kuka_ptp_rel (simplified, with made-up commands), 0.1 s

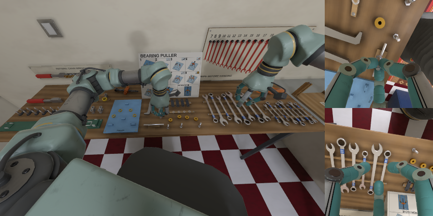R joints 104 35 -95 88 -117 114 105, 559 -204 206, 0 0 -100, 0 100 0, 34, tips 0 -25 147, 21 13 147, -22 12 147. L joints 79 38 -77 117 -138 122 -75, 450 154 103, 0 0 -100, -35 -94 0, 2, tips 0 8 146, 9 -5 147, -9 -4 146. Torso joints 330. Base. Head 19 48. Camera 115 25 563, 62 22 -76, 33 -94 -1

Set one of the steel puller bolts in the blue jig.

R: GRIP(34.0)
L: PTP_REL {A1 -0.81, A2 4.10, A3 0.90, A4 -0.10, A5 0.51, A6 -0.77, A7 -0.37}
L: GRIP(0.0)
